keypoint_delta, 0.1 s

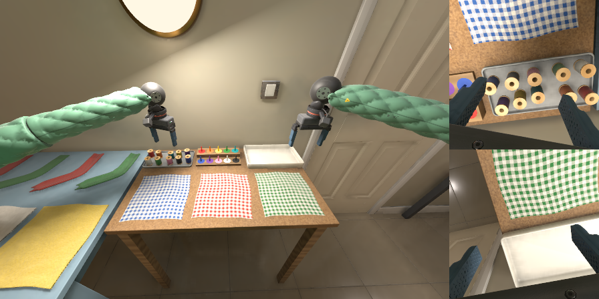R 335 339 520, 0 100 0, -100 0 -4, 110. L -272 369 581, -1 100 -1, -94 0 33, 89. Base. Camera 534, 0 58 81, 100 0 0

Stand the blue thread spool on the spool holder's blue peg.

R500500500500501500500500500 L509506504510500514489501491
